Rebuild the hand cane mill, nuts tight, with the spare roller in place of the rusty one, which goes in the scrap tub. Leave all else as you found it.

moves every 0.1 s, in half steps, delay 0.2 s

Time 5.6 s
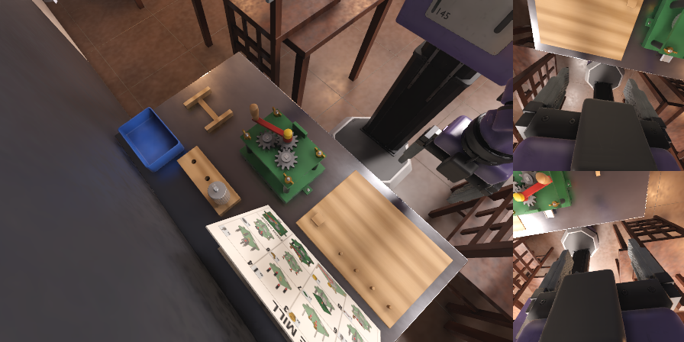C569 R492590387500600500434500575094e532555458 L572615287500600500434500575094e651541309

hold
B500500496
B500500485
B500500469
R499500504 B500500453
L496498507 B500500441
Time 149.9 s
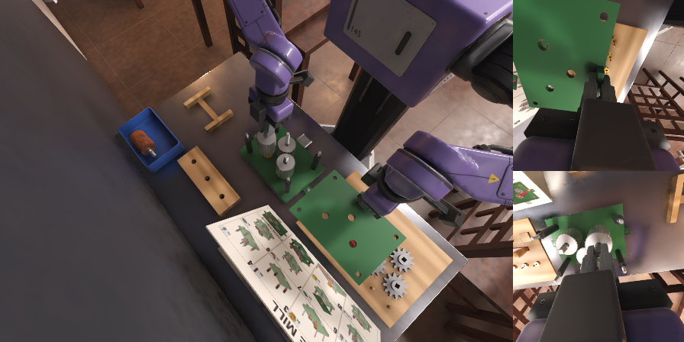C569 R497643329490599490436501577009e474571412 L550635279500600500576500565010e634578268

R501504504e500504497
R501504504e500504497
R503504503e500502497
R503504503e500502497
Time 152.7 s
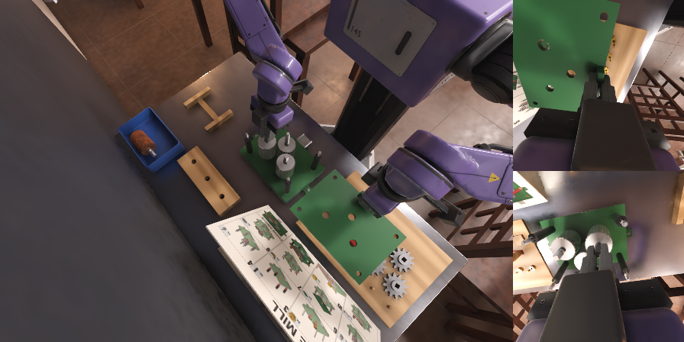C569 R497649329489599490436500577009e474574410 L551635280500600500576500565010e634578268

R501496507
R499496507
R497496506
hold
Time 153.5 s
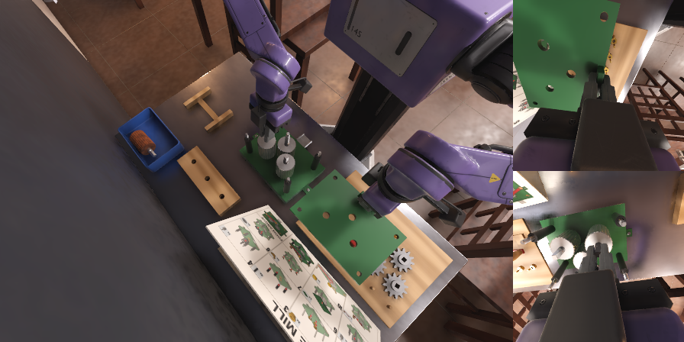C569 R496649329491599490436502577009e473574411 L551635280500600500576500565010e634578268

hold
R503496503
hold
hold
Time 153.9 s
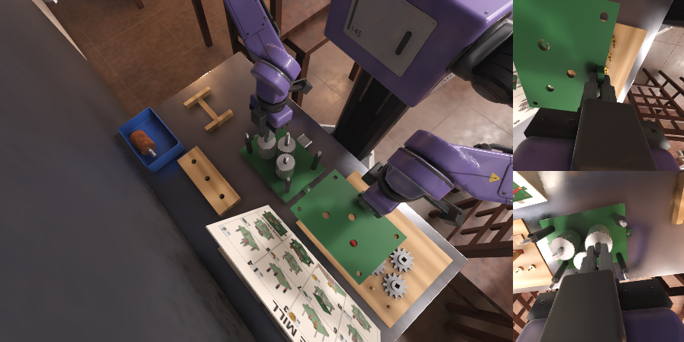C569 R497649329490599491436501577009e474574410 L551635280500600500576500565010e634578268

hold
R501494501
R501492501
hold
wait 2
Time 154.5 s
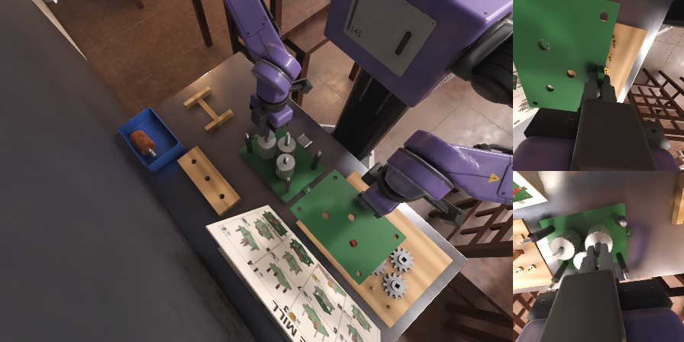C569 R497649329490599490436501577009e474573411 L551635280500600500576500565010e634578268

hold
R501494501
R501496501
L501494501
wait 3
R499494501
R500496503
hold
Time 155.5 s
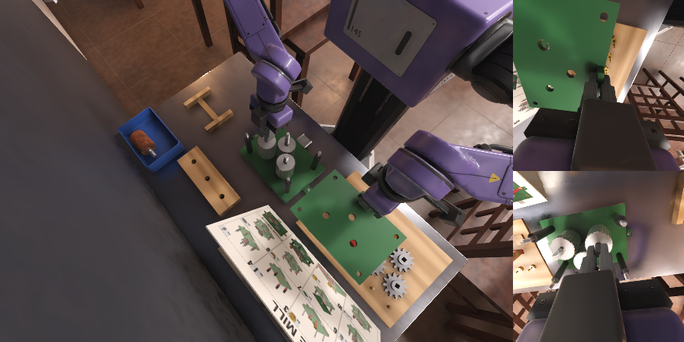C569 R497649329490599491436501577009e474573410 L551635280500600500576500565010e634578268

R503494503
hold
R504496501
R504496499
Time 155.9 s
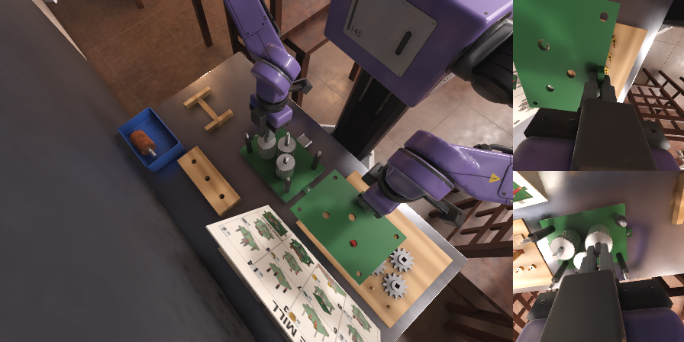C569 R497649329490599490436501577009e474573411 L551635280500600500576500565010e634578268

R501496499
hold
R499494499
R497494500
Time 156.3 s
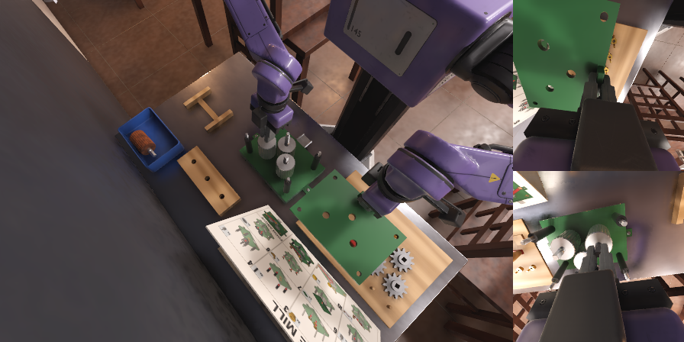C569 R497649329490599491436500577009e474573410 L551635280500600500576500565010e634578268

hold
R499496504
hold
R500494508
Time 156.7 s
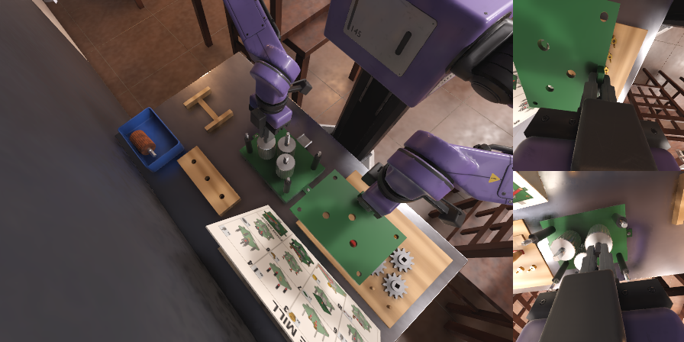C569 R496649328490599491436501577009e474573410 L551635279500600500576500565010e634578268

R501494507
R503496509
hold
R504496507
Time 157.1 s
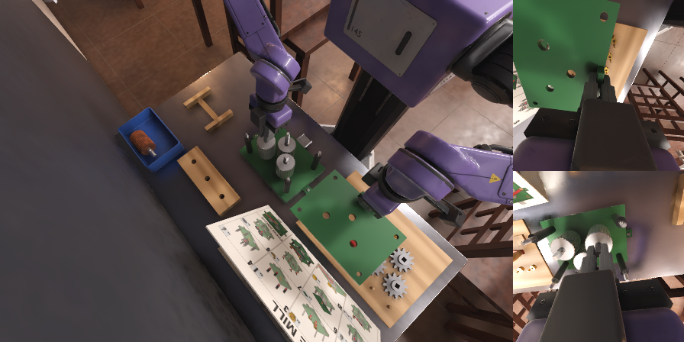C569 R496649329490599490436502577009e474573411 L551635279500600500576500565010e634578268

R506494506
R507494504
R507496501
R501492499
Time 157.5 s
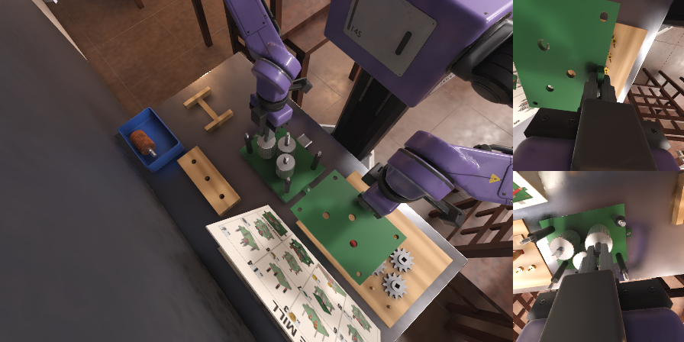C569 R497649329490599490436501577009e474573411 L551635279500600500576500565010e634578268

hold
R500492503
R501496504
R501498504
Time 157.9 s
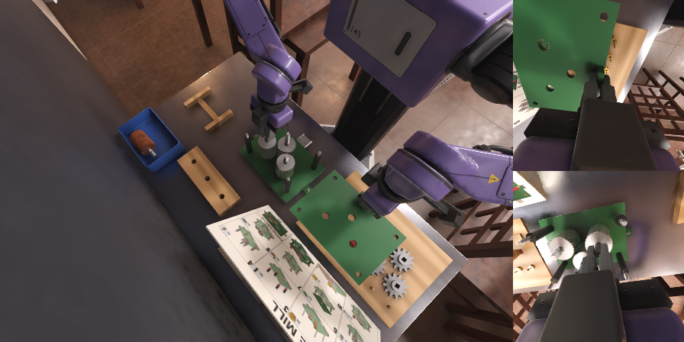C569 R497650329490599491436501577009e474573411 L551635279500600500576500565010e634578268

R501498501
R501496501
R503496503
R503498503
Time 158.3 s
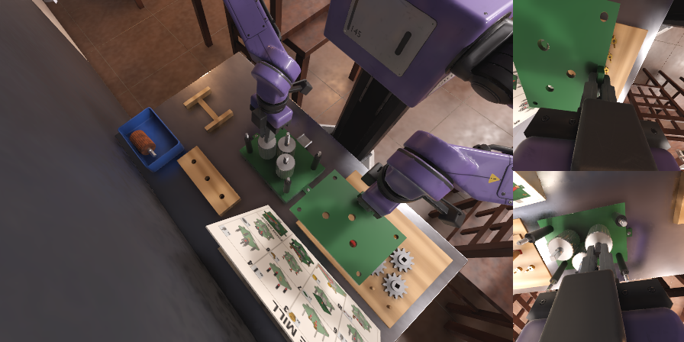C569 R497651329490599491436501577009e474574410 L551635279500600500576500565010e634578268

R503498503
R503498503
R503498503
R503498503
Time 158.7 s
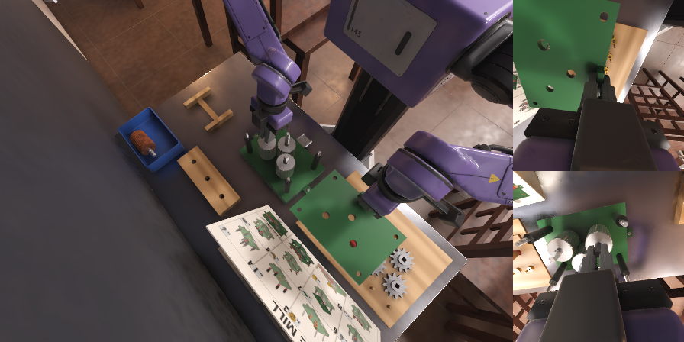C569 R497652329490599491436501577009e474574410 L551635279500600500576500565010e634578268

R503498503
R503498503
hold
R501498504
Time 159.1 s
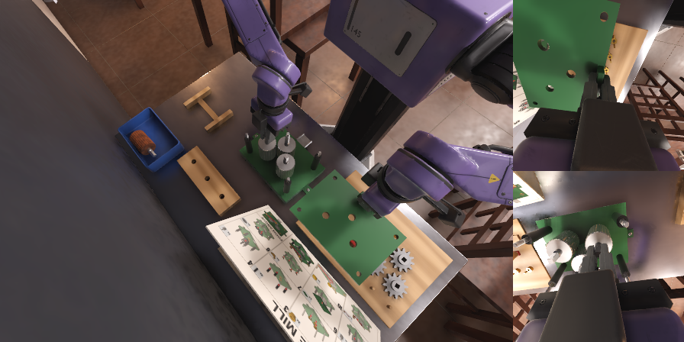C569 R497653329490599490436501577009e474574410 L551635279500600500576500565010e634578268

hold
R500500503
hold
R500498503
R501496501500500500500
hold
R500492503 L500494503
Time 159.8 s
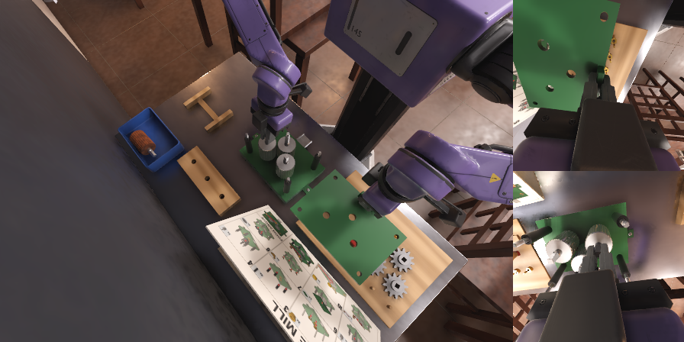C569 R497653329490599490436501577009e474574410 L551635280500600500576500565010e634578268

hold
hold
hold
hold
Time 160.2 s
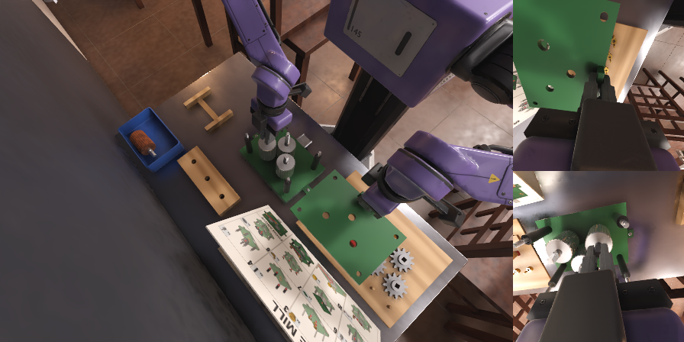C569 R497653329491599491436501577009e474574410 L551635280500600500576500565010e634578268

hold
R503494503
hold
R503496503
R501498501
L501494501
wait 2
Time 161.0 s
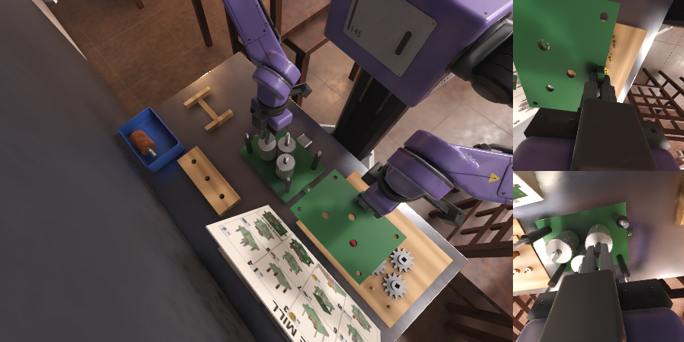C569 R497653329490599491436501577009e474574410 L551635280500600500576500565010e634578268

R501492501
hold
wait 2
R503492503
hold
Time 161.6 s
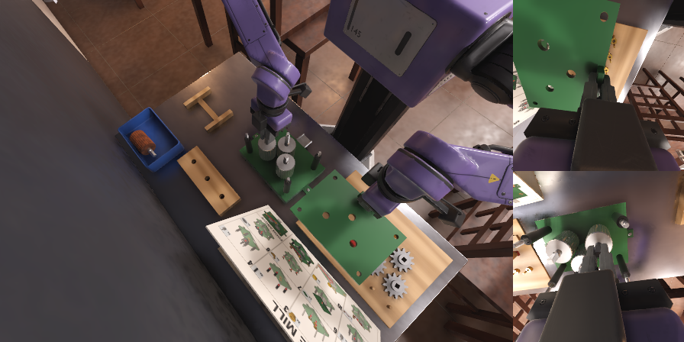C569 R497653329490599491436501577009e474574410 L551635280500600500576500565010e634578268

hold
R503492503500500500500
hold
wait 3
R501498501499500501519
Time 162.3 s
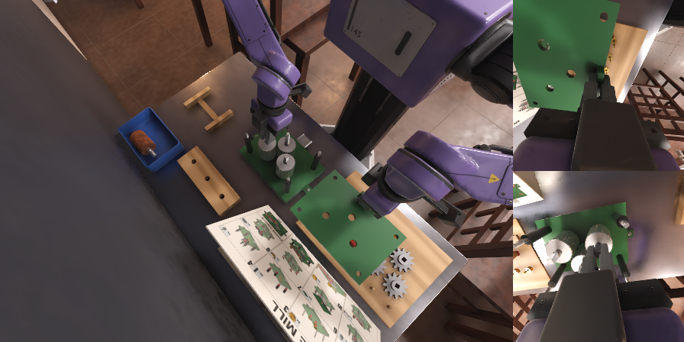C569 R497653329490599491436501577009e474574410 L551635279500600500576500565010e634578268

hold
R501502504500500500500
hold
R500500503
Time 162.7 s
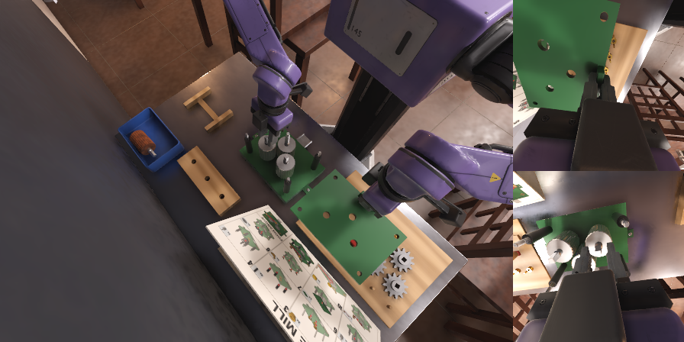C569 R497652329490599490436501577028e474574410 L551635280500600500576500565010e634578268

R500488503
R500470503
R501438501e506474514
R499408504e510462521
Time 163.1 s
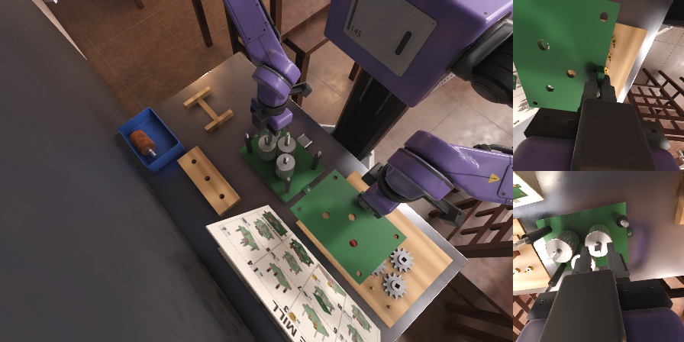C569 R497651329490599491436501577028e474573410 L551635280500600500576500565010e634578268

R484392515500498500500e508458540
R466394534500496500500e502464557 L499494504
R443420553503486497500e489486575 L493494515
R426448570506476497500e481508583 L481492532
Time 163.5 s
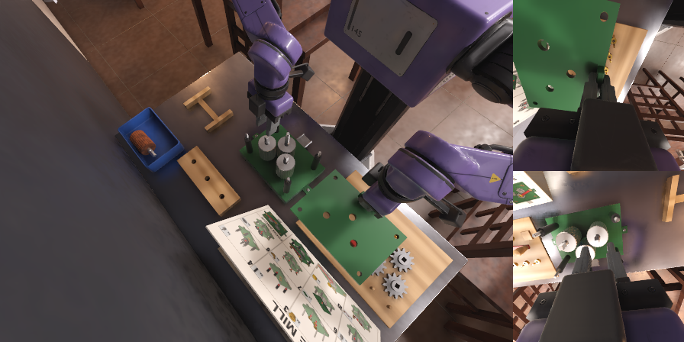C569 R495635331490599490435501576028e475567416 L551635280500600500576500565010e634578268

R412472584507468496500e477526593 L466494559
R405482591507466496500e479532596 L450494583
R400486595509468494500e485534593 L440494604
R399486597510470496500e491534588 L434494615
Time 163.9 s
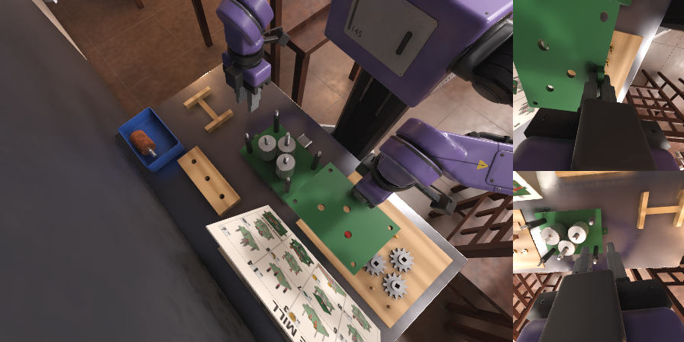C569 R481627344494599492424501565028e472569432 L546635288500600500576500565010e627573268

R399486597510470496500e497534582 L433496620
R399486597509468497500e501532575 L433496620
R402488594507470496500e505528568 L431494618
R406488590507472496500e507524555 L431494618499502504500
